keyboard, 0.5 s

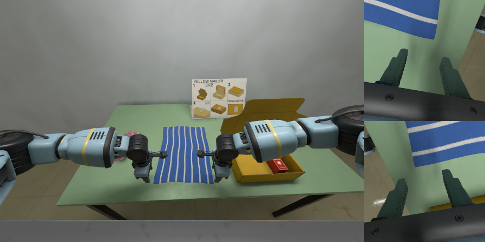R 158 561 258, 0 100 0, 1 0 100, 54. L -155 564 256, 0 100 0, -1 0 -100, 50. Base. Head 0 42. Camera 1439, 0 67 74, 100 0 0

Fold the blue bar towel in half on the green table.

R> a11 f44 s5 e4 x6 L> d23 f42 s2 q1 x12
